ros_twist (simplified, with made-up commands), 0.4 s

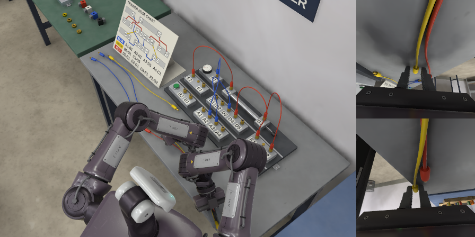R 292 -127 16, -49 -51 -70, 73 -69 0, 15. L 577 222 16, 28 64 -71, -91 41 0, 25. Base. Camera -191 -251 1333, 52 28 -80, 43 -90 -4

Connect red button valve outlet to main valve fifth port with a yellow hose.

right_twist: {linear: {x: 0.000, y: 0.000, z: 0.000}, angular: {x: 0.00, y: 0.00, z: 0.00}}
right_gripper: {position: 0.000}
left_twist: {linear: {x: 0.000, y: 0.000, z: 0.000}, angular: {x: 0.00, y: 0.00, z: 0.00}}
left_gripper: {position: 0.000}
cmd_vel: {linear: {x: 0.000, y: 0.000}, angular: {z: 0.000}}
